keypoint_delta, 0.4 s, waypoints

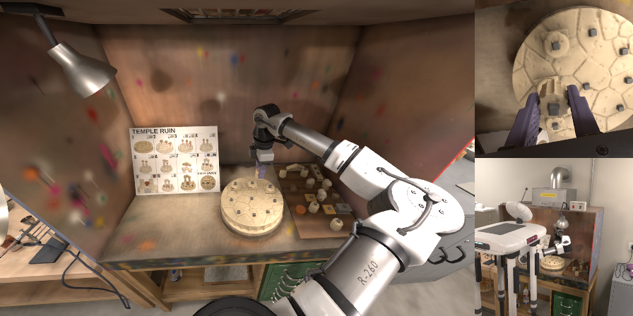R 87 405 457, 0 100 0, 12 0 -99, 32. Base. Head -2 36. Camera 1434, 0 59 80, 100 0 0

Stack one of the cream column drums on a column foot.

R421498507501499468502499529
